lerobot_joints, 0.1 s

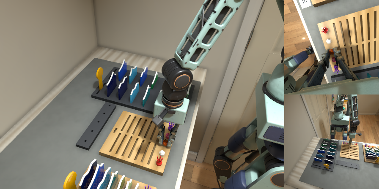R joints -28 33 4 122 -6 25 126, 374 211 62, 0 -1 -100, 100 1 0, 17. Torso joints 429. Base. Camera 308 710 688, 23 -72 -65, -94 -34 4
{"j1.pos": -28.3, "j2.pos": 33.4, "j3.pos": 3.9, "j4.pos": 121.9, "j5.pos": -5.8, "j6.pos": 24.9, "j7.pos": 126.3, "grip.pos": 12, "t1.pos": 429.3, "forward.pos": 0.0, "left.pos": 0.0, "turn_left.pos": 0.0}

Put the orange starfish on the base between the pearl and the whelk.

{"j1.pos": -28.6, "j2.pos": 34.5, "j3.pos": 3.7, "j4.pos": 122.0, "j5.pos": -5.9, "j6.pos": 23.8, "j7.pos": 126.5, "grip.pos": 0, "t1.pos": 429.3, "forward.pos": 0.0, "left.pos": 0.0, "turn_left.pos": 0.0}
